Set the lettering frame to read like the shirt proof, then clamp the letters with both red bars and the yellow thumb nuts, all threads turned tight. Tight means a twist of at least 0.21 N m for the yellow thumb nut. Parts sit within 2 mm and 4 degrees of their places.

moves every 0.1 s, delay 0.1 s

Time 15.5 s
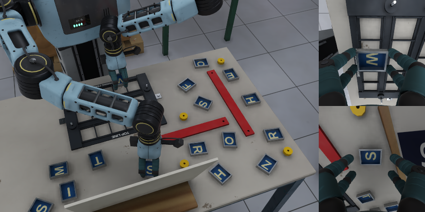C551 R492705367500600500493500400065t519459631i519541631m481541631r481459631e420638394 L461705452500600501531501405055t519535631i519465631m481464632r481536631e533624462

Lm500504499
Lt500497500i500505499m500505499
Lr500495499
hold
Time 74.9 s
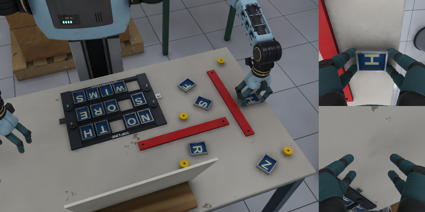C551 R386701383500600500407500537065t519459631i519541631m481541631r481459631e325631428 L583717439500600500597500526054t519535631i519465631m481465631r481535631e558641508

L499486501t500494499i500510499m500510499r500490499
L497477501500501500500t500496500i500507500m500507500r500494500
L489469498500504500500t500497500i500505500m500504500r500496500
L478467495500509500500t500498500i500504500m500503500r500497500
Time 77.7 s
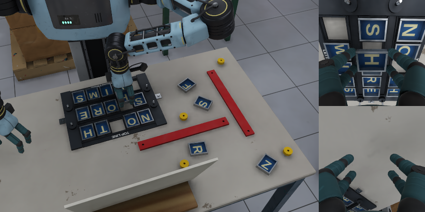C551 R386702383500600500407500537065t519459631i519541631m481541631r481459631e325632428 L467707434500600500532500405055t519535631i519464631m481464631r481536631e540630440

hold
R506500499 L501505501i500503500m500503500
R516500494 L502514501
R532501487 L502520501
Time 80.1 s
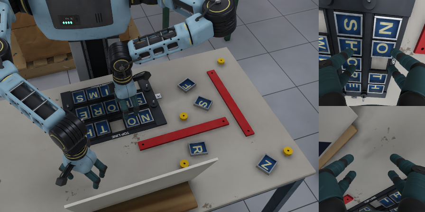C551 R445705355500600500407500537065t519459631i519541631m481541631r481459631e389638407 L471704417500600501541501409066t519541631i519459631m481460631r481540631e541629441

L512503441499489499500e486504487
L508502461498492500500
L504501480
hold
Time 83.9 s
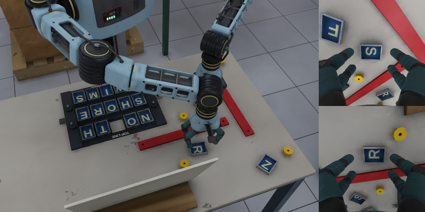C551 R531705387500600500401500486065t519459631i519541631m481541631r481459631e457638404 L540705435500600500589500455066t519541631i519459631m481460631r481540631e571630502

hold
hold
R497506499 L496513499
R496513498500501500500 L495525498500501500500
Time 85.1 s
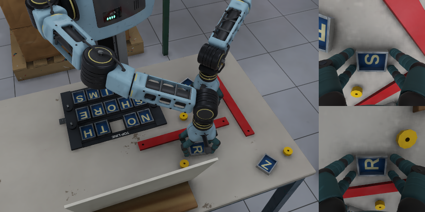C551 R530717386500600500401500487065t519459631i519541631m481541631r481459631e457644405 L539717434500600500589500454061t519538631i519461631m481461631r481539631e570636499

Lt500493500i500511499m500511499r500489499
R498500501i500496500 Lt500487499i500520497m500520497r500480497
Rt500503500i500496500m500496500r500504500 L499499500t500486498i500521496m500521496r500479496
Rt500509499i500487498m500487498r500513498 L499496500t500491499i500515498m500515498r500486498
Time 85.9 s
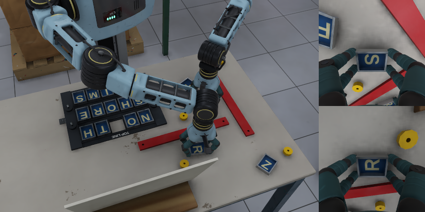C551 R530717386500600500401500487053t519466631i519535631m481535631r481466631e457644405 L539713434500600500589500454054t519535631i519465631m481465631r481535631e570635500

R488469504500506500500t500503499i500495499m500494499r500505499 L454471516500515500500t500499500i500502500m500502500r500499500
R476467508500513500500t500502500i500496500m500496500r500504500 L438480520500520500500m500502500
R461472513500522500500t500501500i500498500m500497500r500503500 L425489524500525500500
R446480518501530500500m500498500r500502500 L418495527501527500500t500497500i500504500m500503500r500497500e482497466
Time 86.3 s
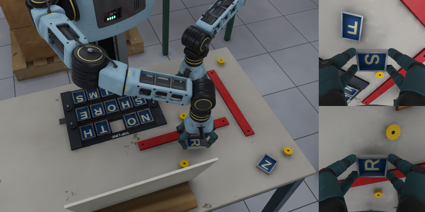C551 R526707387500600499400500495055t519465631i519536631m481536631r481465631e452639400 L523704440500600500579499439055t519536631i519464631m481465631r481536631e569629499

R435489522501536500500t500501500i500499500m500498500r500502500 L415499529501528500500i500505499m500505499r500495499e476498459
R429494525501540500500i500498500 L415501529501528501500e468501454
R427498526501542500500t500502500i500497500m500496500r500503500 L417504529501528501500e462504452
R427499527502543501500t500503500i500495500m500495500r500505500 L423506527500526501500i500503500m500503500r500497500
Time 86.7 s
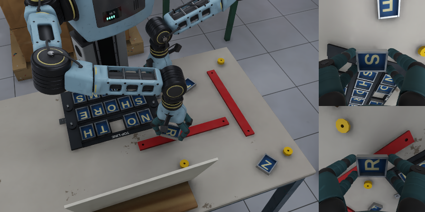C551 R505703394502600499407502536056t519465631i519536631m481536631r481464631e432632390 L496703449501600500556499417055t519535631i519465631m481465631r481536631e561628486

R427500527502543501500m500495499 L436509523500522501500t500498500r500498500
R428502527502542501500 L451511518500516501500m500502500
R430504526501540501500t500502500i500497500m500496500r500504500 L471509511500510501500
R435506525501538501500t500501500i500498500m500498500r500503500 L486505506t500497500m500504500r500497500
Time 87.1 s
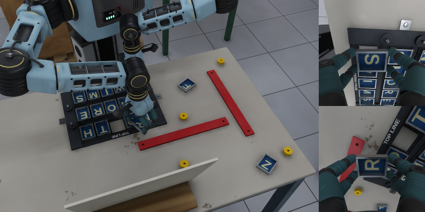C551 R480703403502600499435502576055t519465631i519536631m481536631r481465631e410630388 L475707456501600500534500406055t519536631i519464631m481465631r481536631e547631472

R447509521501532502500i500499500r500502500 Li500504500r500496500
R460512517501524502500i500498500
R477509511501514501500t500502500i500497500m500496500r500503500 Lr500497500
R489505506501507501500i500496499r500504499 Lt500498499m500503499r500498500
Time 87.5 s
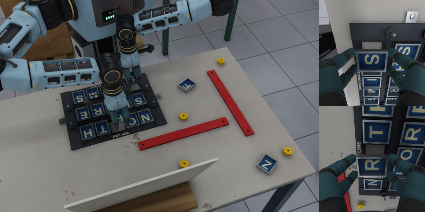C551 R463706410501600499466501594056t519465631i519536631m481536631r481464631e392633391 L473707457501600500532500405055t519535631i519464631m481465631r481536631e545632470

Rr500505499 Li500503499
Lt500499500m500502500
Ri500497500r500503500 Lt500498500m500503500
Lt500497500i500504500m500504500r500496500
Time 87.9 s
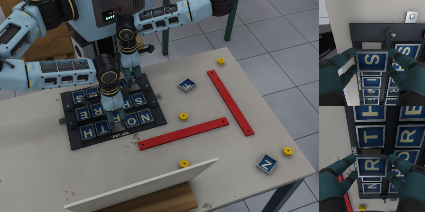C551 R462707410500600500469500595055t519465631i519536631m481536631r481465631e390634391 L473707457500600500532500405055t519536631i519464631m481464631r481536631e545632470

Ri500498500m500497500 Lt500495500i500506500m500506500r500494500
hold
R501500501 L501500502t500497500r500496500
Ri500497500 Lt500498500i500504500m500504500r500498500
R501500501 Lt500499500i500503500m500502500r500499500
Li500502500
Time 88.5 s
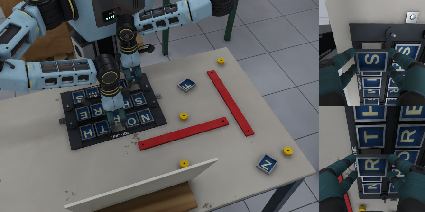C551 R462707410500600500469500595055t519465631i519536631m481536631r481465631e390634391 L473707457500600500532500405055t519535631i519464631m481465631r481536631e545632470

Lt500499500m500501500r500499500
Lt500498499i500503499m500503499r500497499
Lt500497499i500505499m500505499r500496499
R500504501500499500500 L501505501t500496499i500506499m500506499r500495499
R501512501500498500500e506502499 L501513501500501500500
R501518500e507504498 L501518501t500497500i500504500m500504500r500496500
R501519500e505504497 L501519502t500498500i500503500m500503500r500497500
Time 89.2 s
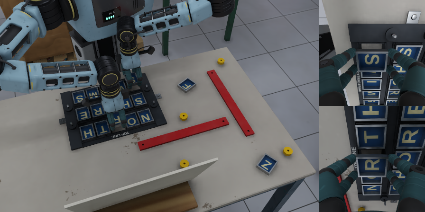C551 R462710410500600500468500595055t519465631i519536631m481536631r481465631e390634391 L473710457500600500531500405054t519535631i519465631m481465631r481536631e545633470

R500515501 L501515502m500502500r500498500
R499511502 L500512502i500503500
R500507502 L500508501m500503500
R500505501 L500505501i500504500m500504500r500497500
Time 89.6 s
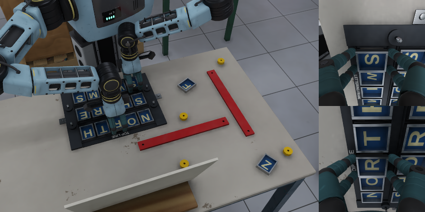C551 R462715410500600500468500595055t519465631i519536631m481536631r481465631e392635391 L473715457500600500531500405055t519535631i519464631m481464631r481536631e544636469

Lt500497500i500505500
Lr500496500
Rt500501500i500499500m500498500r500501500 Lt500499500i500502500m500502500r500498500
R500499501t500501500i500499500m500499500r500501500 L500499501t500500499i500499500m500499500r500499500
R500495501t500498500i500502500m500502500r500498500 L500495501t500502500i500497500m500498500r500502500
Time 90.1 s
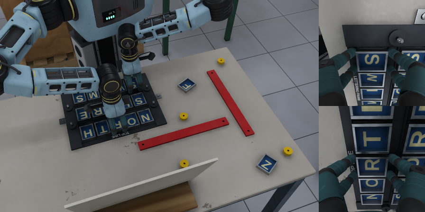C551 R462716410500600500468500595055t519465631i519536631m481536631r481464631e392636391 L473716457500600500531500405055t519535631i519464631m481464631r481536631e544636469

R500489501t500495500i500504500m500505500r500496500 L500489501t500504500i500496500m500496500r500505500
R500482501t500495500i500505500m500505500r500495500 L500482502t500505500i500496500m500496500
R500476502t500496500i500503500m500503500 L500477502
R506476499t500506500i500489500m500489500r500505500 L507477502500497500500t500494501i500510500m500505500r500491500
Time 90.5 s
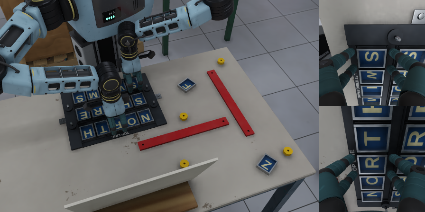C551 R462713410500600500468500595063t519461631i519540631m481540632r481461631e391635391 L473713457500600500531500405062t519539631i519461631m481461631r481539631e545635470

R517479494t500501500i500499500m500499500r500502500 L518480502500490500500t500489501m500511500r500489500
R534483487t500510499i500486498m500487498r500515498 L536484503500481500500t500491500i500512499m500513499r500487499e531487526
R552486480500501500500t500505500i500495500m500495500r500504500 L555487504500471500500t500497500i500504500m500503500r500496500e543487541
R565491475t500505500i500495500m500495500r500505500 L570490505500462500500t500492499i500512498m500511498r500489498e549488555
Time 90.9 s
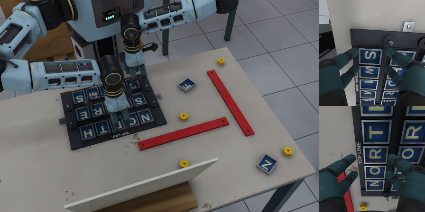C551 R466706408500600500468500595054t519464631i519535631m481535631r481465631e395632390 L478706457500600500540500408046t519531631i519469631m481469631r481531631e550631474

R571497472499501500500t500506500i500491499m500491499r500509499 L580493506500456500500t500482495i500526492m500525492r500475492
R565503474499501500500t500517496i500474492m500474492r500527492 L584496506500453500500t500499500i500498500m500499500r500501500
R553508479499501499500t500505499i500493499m500493499r500507499 L585498507500453499500t500506501m500492502r500509502
R535508486t500496501i500508502m500508502r500493502 L586499507501452499500
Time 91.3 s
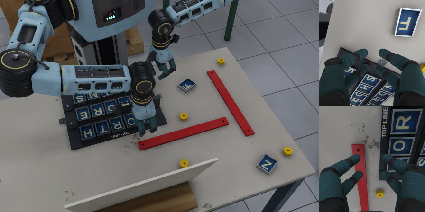C551 R489704398499600501469499595030t519475630i519521629m481521630r481478629e415632388 L503703458499600500577500437018t519519629i519485628m481484628r481515628e567628495

R518506493m500514503 L586500506501452499500t500504501
R506503497i500510502 L584499506501453499500e509502562
Re504497501 L581498506500455498500
Rm500502500r500498500 L571496505500460498500
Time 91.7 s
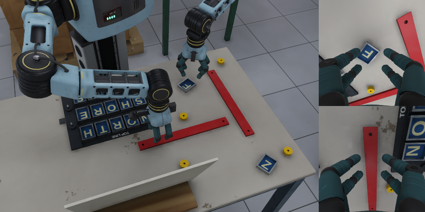C551 R498707395500600501469499595039t519472631i519527631m481527631r481473631e423634388 L533703460499600500599501487042t519529631i519471631m481472631r481528631e575629521

L557496504500468499500
L539497503501478499500
L520498502
hold
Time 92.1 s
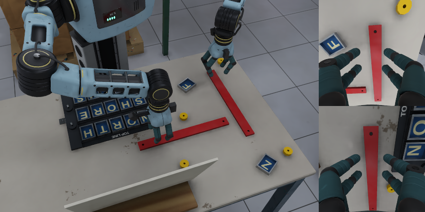C551 R498707395500600500469500595041t519471631i519529631m481529631r481471631e424632389 L554702461499600500596501527042t519529631i519471631m481471631r481529631e575630533

L501499500500499499500
hold
hold
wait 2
L498500500
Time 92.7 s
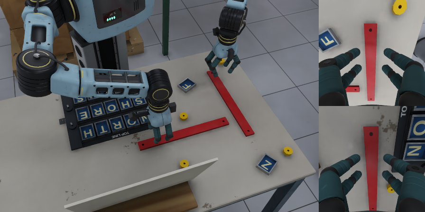C551 R498707394500600500469500595041t519471631i519529631m481529631r481471631e424632389 L556702461500600500595500531042t519529631i519471631m481471631r481529631e575630533

R498499500
L498499500
L498499500
hold
hold
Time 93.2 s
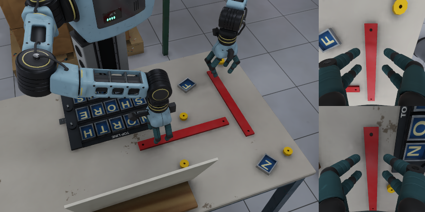C551 R498707394500600500469500595041t519471631i519529631m481529631r481471631e423632388 L555702461500600500595500531042t519529631i519471631m481471631r481529631e575630533

hold
R506502503 L499509500
R514504506 L499517499
R526507510 L499517499
R535509512
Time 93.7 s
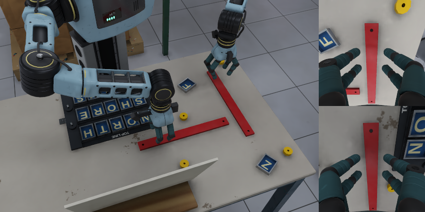C551 R501707395500600500469500595041t519471631i519529631m481529631r481471631e425633389 L555705461500600501595500531042t519529631i519471631m481471631r481529631e575631532

R540511514
R540512515
R534510513
R526508511
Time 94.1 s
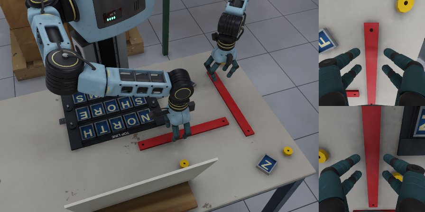C551 R514711399500600500469500595041t519471631i519529631m481529631r481471631e438636393 L555707460500600500595500531042t519529631i519471631m481471631r481529631e575632531

R515510506
R507513503
R501514501
R499511500t500505500i500495500m500495500r500505500
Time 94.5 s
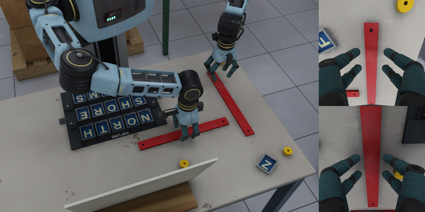C551 R520715402500600500469500595041t519471631i519529631m481529631r481471631e446639396 L555707461500600500595500531042t519529631i519471631m481471631r481529631e575632531

R498507500
R498504500t500505500i500495500r500505500
Rt500505500i500495500m500495500r500506500
Rt500505500i500495500
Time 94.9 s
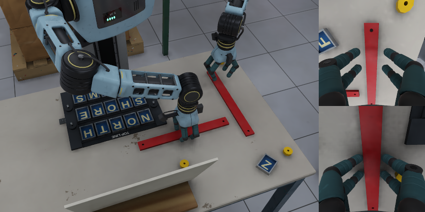C551 R520717402500600500469500595033t519476631i519525631m481524631r481476631e446640396 L555707461500600500595500531042t519529631i519471631m481471631r481529631e575632532

Rt500501500i500495500m500495500r500505500 L499500500
Ri500498500m500501500r500501500
Rt500512496i500481494m500482494r500518494
Rt500525489i500465483m500465483r500535482
Rt500532483i500455471m500455471r500545470
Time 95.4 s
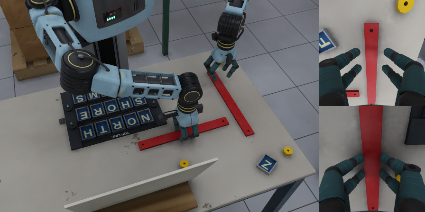C551 R520717401500600500469500595026t519479631i519522631m481522631r481479631e446640396 L555707461500600500595500531042t519529631i519471631m481471631r481529631e575632531

hold
R498502500t500524488i500461475m500461475r500537475
R499500500t500524487i500463475r500537474
R498495500m500462474
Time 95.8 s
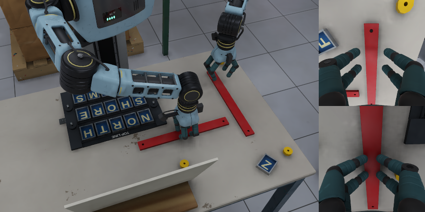C551 R520717402501600500469500595014t519485628i519516629m481516629r481486629e446640396 L555707461500600500595500531042t519529631i519471631m481471631r481529631e575632531

R498490500
R498482500
R497475501
R490469504
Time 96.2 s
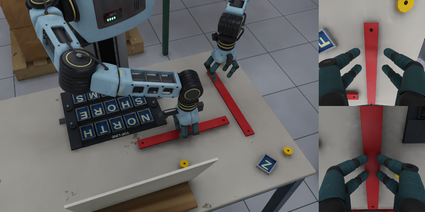C551 R520713401500600500469500595014t519485628i519516629m481516629r481486629e445639396 L556707460500600500595500531042t519529631i519471631m481471631r481529631e575632532

R480467506
R465472510
R452480514
R442489517
